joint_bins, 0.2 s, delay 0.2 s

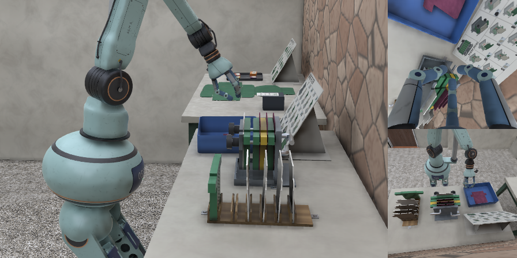R joints -48 8 124 -56 33 91, 373 281 1042, 51 2 -86, 86 0 51, 24, tips 0 -20 147, 17 10 147, -18 10 147. Torso joints 280. Base. Camera 455 -1629 1429, -12 96 -26, 99 12 -1

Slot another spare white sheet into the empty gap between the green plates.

165 126 118 185 139 46 47 128 128 128 128 128 128 128 128 128 128 128 128 128
